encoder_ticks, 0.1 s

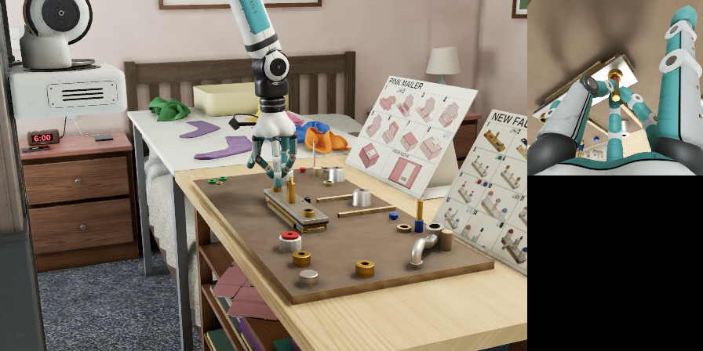R joints -4 42 116 -1 20 6, 519 30 91, 3 -1 -100, 100 -2 3, 5, tips 0 -9 145, 97 -32 142, 7 9 146, -7 9 146, -89 -29 145. Torso joints 837. Base. Camera 5 -1262 457, 34 90 -26, 93 -36 -2
2004,2527,3369,2035,2276,2115,5,0,-9,145,97,-32,142,7,9,146,-7,9,146,-89,-29,145,837,0,0,2048

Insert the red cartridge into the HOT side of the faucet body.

2003,2540,3364,2034,2270,2115,18,0,19,122,101,-33,140,-9,-13,126,11,-14,125,-89,-29,145,836,0,0,2048
